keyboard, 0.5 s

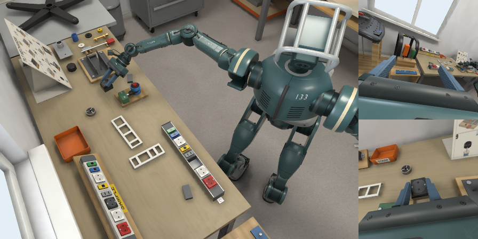R -395 1043 1075, -66 54 -52, -62 0 79, 38. L 631 856 349, -98 7 -20, -21 -15 97, 110. Base. Camera 1893, -2 78 62, 100 2 0

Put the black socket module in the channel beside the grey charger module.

R> d78 r39 s82 q15 x6
